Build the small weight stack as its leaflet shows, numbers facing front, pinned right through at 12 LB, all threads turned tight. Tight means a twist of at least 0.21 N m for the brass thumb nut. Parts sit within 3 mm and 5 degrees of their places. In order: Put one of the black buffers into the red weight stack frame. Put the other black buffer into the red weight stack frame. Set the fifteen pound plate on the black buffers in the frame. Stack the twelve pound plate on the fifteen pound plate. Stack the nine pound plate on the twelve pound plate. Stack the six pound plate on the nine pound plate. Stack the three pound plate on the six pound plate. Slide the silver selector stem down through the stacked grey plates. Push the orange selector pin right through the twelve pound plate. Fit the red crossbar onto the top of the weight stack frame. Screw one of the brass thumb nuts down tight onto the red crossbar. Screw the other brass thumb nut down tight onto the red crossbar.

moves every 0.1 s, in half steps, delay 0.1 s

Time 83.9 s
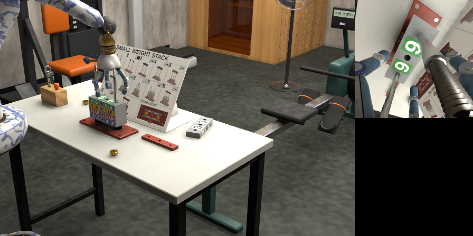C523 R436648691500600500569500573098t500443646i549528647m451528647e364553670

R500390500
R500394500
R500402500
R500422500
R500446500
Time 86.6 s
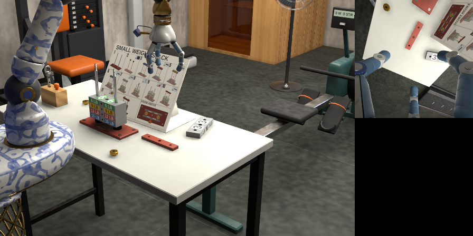C523 R492618648500600500569500573098t500443646i549528647m451528647e414549624

B502476500
B501485500
hold
hold
hold
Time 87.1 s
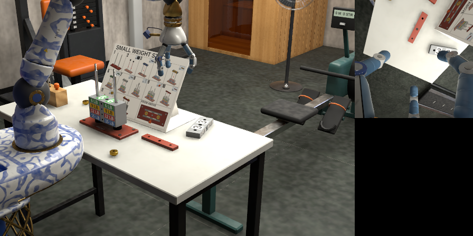C523 R497618644500600500569500573098t500443646i549528647m451528647e420549619

hold
hold
hold
R509522515500480500500
R520546529500456500500
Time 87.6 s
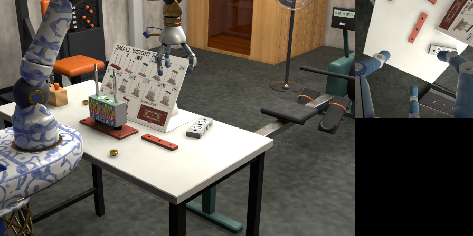C523 R498620645500600500564500576098t500443646i549528647m451528647e421550620

R529568545500436500500
R533582555500424500500
R538590558502418500500
R538592558502414500500
R538592558502414500500
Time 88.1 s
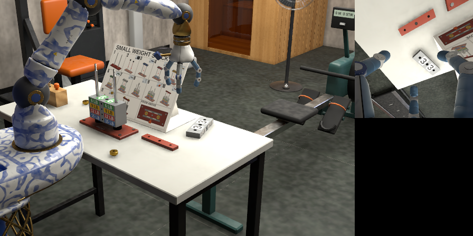C523 R507642659499600499500501600098t500443646i549528647m451528647e435560627

R538592560502414500500
R538592562502414498500
R538592560502414498500
R538590558502416498500
R535586554502422500500
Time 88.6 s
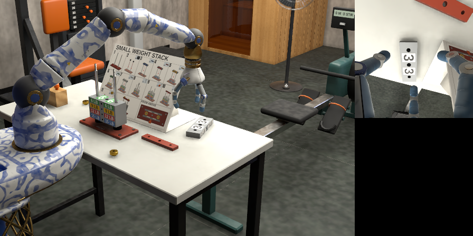C523 R517667675499600499428500569098t500443646i549528647m451528647e451581635

R529568545502436500500
R521548533504454497500
R511524516502476498500
hold
R500500500502500498500
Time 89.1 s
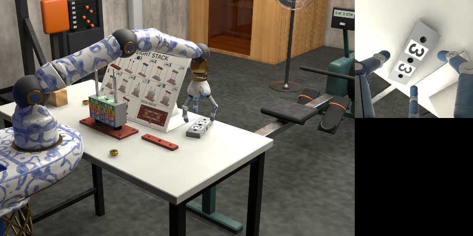C523 R522678682499600499408500539098t500443646i549528647m451528647e456595639

R500498500
hold
hold
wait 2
R502500500
hold
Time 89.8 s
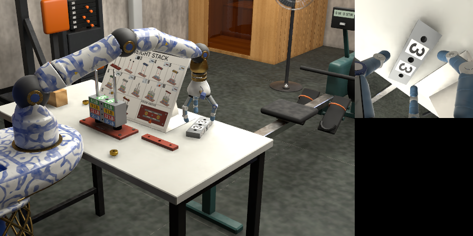C523 R522678682500600500408500540098t500443646i549528647m451528647e456594639

hold
hold
R498516502
R497534505
R497538505
R496534503
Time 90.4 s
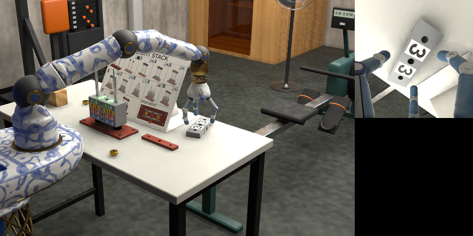C523 R522681683500600500408500540098t500443646i549528647m451528647e456596639

R498530502
R500528500
R500516500
R500504500
hold
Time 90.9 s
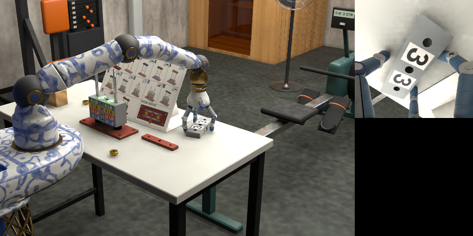C523 R521689683500600500408500540098t500443646i549528647m451528647e457600640

hold
Rt500505500i495497500m505497500
Rt500511500i490494500m510494500
Rt500511500i490494500m510494500
Rt500508500i491494500m509494500
Rt500504500i501500500m504497500
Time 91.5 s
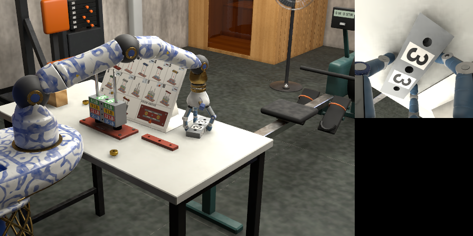C523 R521689683500600500408500540077t500454647i540524647m460524647e457600640

Rt500499500m504497500
Rt500505499i493496499m506496499
Rt500517496i477486494m521487494
Rt500528492i465479486m534479486
Rt500531490i468478485m533477484
Rt500530492i480479491m521478490
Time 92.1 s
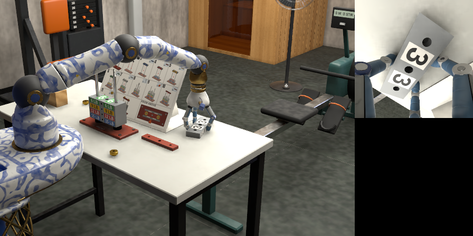C523 R521689683500600500408500540060t500456646i527522644m473522645e457600640

Rt500524495i498483499m502482498
Rt500518497i508486501m492485501
Rt500514498i510489502m489488502
Rt500512498i511492501m489492501
Rt500524494i506486499m493485499
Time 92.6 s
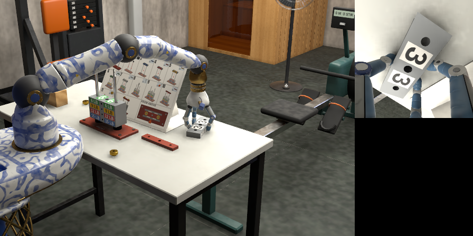C523 R521689683500600500408500540054t500455647i522520644m479521644e457599640

Rt500534489i491478493m509477492
Rt500540485i483474488m517472487
Rt500538486
R502484498t500535488i486474489m515472488
R499456496500502500500m513472488
R492420491500506500500i488474490m513472489
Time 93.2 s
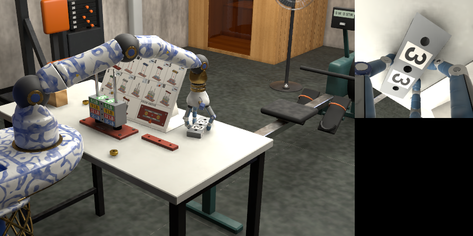C523 R521687683500600500409500540055t500455646i523519644m477520644e457598639

R482384481500512500500i489474490m512472489
R474372470500520500500
R469372465500524498500i490474491m511472490
R464374462500526498500
R464372462498526500500i492474491m509471490
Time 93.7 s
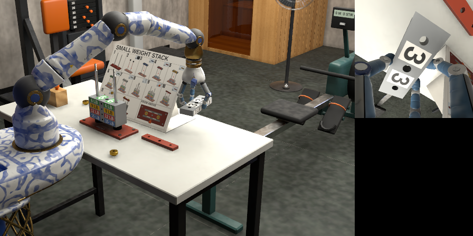C523 R514657676500600501417500556055t500454646i524518645m477518645e447575632

R458376459498530500500
R448380461498534500500
R434388462498540500500
R418402465500546500500
R400422468500550500500
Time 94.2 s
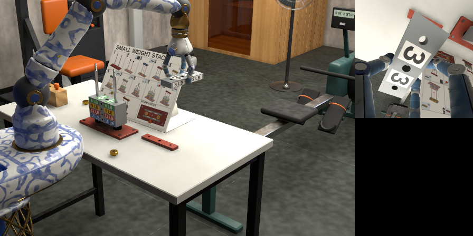C523 R499629666500600501441499581055t500453647i524517645m476518645e429555623

R386440471498556500500
R377460477498558500500
R374476481498560500500
R373486488498560502500
R373490494498562502500
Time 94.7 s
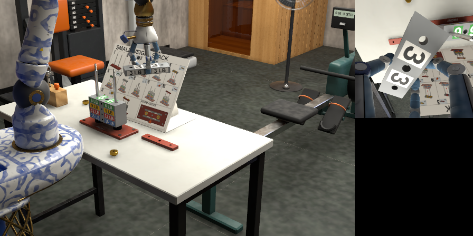C523 R467621660501600501492499600055t500453647i524517645m476517645e402542612

R371492506498564502500
R373492518498566500500
R378492532498566500500
R386490542498564502500
R403490545498556502500i493475491m509473490
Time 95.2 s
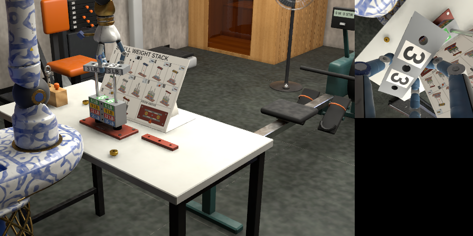C523 R437621665502600501545499589055t500453647i524517645m476517645e387540603

R428492540498544502500
R456494527498528502500
R482492512
hold
hold
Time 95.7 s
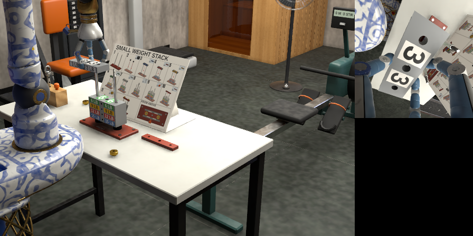C523 R423621673501600500568499573055t500453647i524516645m476517645e385540603

R500492500500500502500
hold
R500492500498500502500
hold
hold
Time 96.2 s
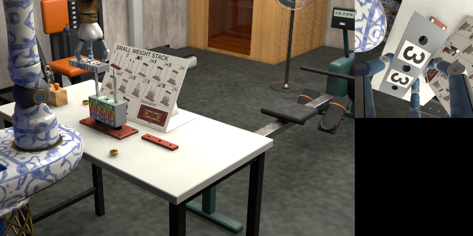C523 R423621673500600500568500573055t500453647i524516645m476517645e385540603

R514492520
R529494543
R540496561500502502500
R541498565
R535502554502502500500
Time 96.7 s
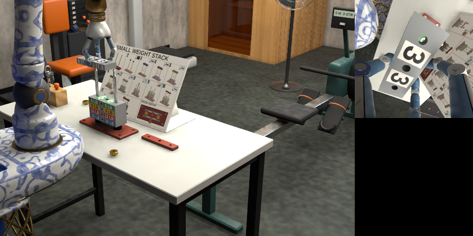C523 R431621685499600500569500573055t500452647i524516645m477517645e395542614

R526510540
R512518518
R503526506
R500528498
R500530498
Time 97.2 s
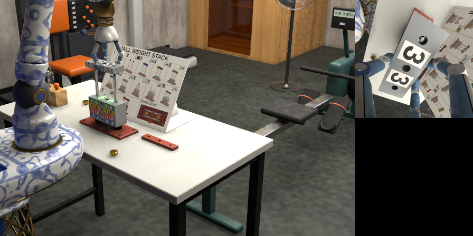C523 R435628690500600501569499572055t500452647i524516645m477517645e400543619

R500536498
R500544498
R500562500
R500580500
R500576500
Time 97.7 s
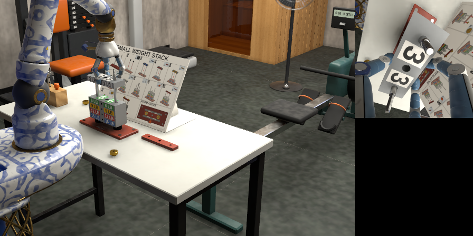C523 R435644690500600501569499572055t500452647i524516645m477517645e403545623

R500560498t500539487i494475492
R500538500t500538488i474483484m525482484
R502522500
R502504500
R502496502t500538488i487481490m513481490
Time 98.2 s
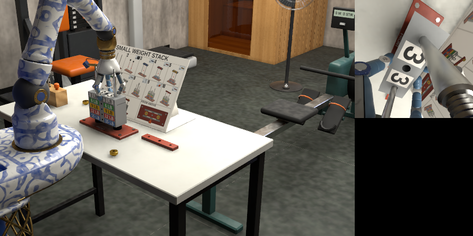C523 R435658690500600501569499572045t500453647i513517641m487518641e408548629

Ri492480492m509480492
hold
R502500502t500529493i492487494m509487494
Rt500510499i498495499m502495499
Rt500499500i500501500m499500500
Rt500499500i501501500m499501500
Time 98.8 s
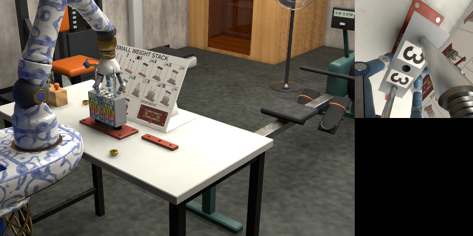C523 R435658691500600501569499572047t500450647i513517642m487518642e408548629

R500500500t500499500i502501500m498501500
Ri503501500m498501500
Rt500497500i508503502m492503502
Rt500490500i522507504m478507504
Rt500483499i529510504m471510504
Rt500489500i525508503m475508503
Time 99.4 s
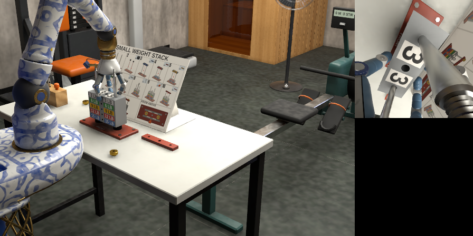C523 R435658691500600501569499572062t500445647i522521644m478521644e409548629

Rt500497500i516505501m484504501
Rt500504500i508502500
R500498500t500509500i499497500m501497500
R500474500t500513500i492494500m508495500
R500444500t500516500i490494500m510494500
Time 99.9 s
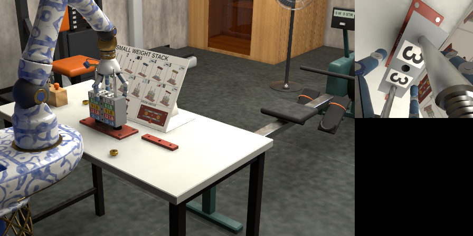C523 R435658691500600501569500572099t500438647i548528647m453528647e409548629

R500414498i490494500m510494500
R500392500t500507500i490494500m510494500
R500380500t500508500i490494500m510494500
R500382500498500500500t500512500i496497500m504497500
R502402500t500512500i495497500m505497500
